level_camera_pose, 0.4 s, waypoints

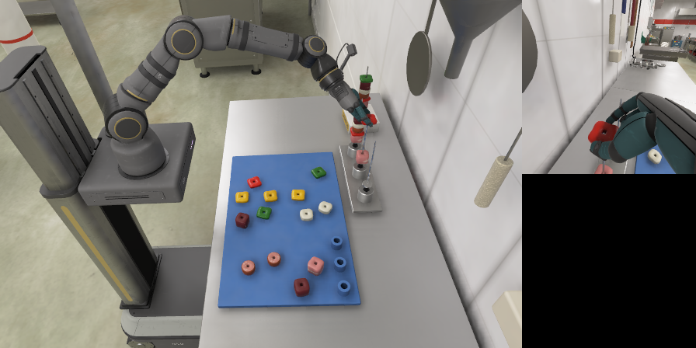R 230 571 752, 68 74 -1, -1 0 -100, 17, tips 14 22 105, 12 67 105, 6 37 56. Base. Camera 794, -5 71 70, 100 7 0
R558643438568574499499500400017t500500500i500500500m500500500 B500500500

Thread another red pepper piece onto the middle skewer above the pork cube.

R558662438568574499499500400002t500504499i500496500m500500501
